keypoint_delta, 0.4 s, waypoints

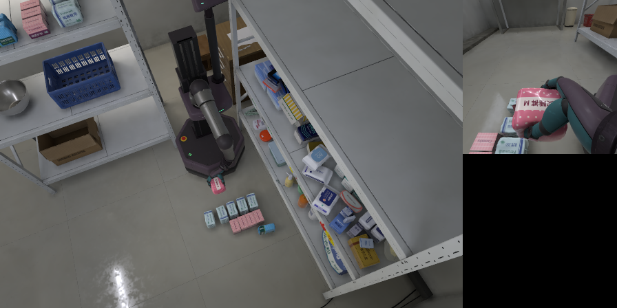R -228 2053 855, 4 78 -62, -100 0 -6, 78, tips 16 -8 123, 21 85 125, 4 85 126, -13 88 121, -28 83 109. Camera 2365, -5 88 47, 100 6 0

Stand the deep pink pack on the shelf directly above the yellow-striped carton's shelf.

R500456501485500498515500500t498507501i500500500m500498500r500499500l500499501
